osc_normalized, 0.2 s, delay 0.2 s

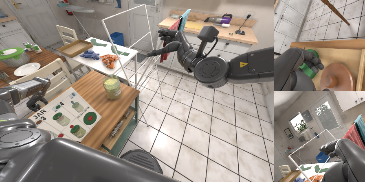R 451 67 531, 25 93 -27, 93 -15 33, 96, tips 15 -12 123, 21 106 124, 4 106 125, -13 107 122, -28 104 102. L 203 773 80, -19 -12 -97, 57 -82 0, 42, tips 15 -18 124, 24 -76 125, 6 -76 126, -10 -40 66, -22 -39 60. Base. Camera 64 26 703, 61 19 -77, 29 -96 0

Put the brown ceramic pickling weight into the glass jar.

[0.000, 0.000, 0.000, 0.000, 0.000, 0.000, -1.00, 0.000, 0.000, 0.000, 0.000, 0.000, 0.000, 0.000, 0.000, 0.000, 0.000, 0.000, 0.000, 0.000, 0.000, 0.000, -0.004, -0.005, -0.059, 0.000, 0.000, 0.000, 0.12, 0.000, 0.000, 0.000, 0.000, 0.000, 0.000, 0.000, 0.000, 0.000, 0.000, 0.000, 0.000, 0.000, 0.000, 0.000, 0.000, 0.000, 0.000]
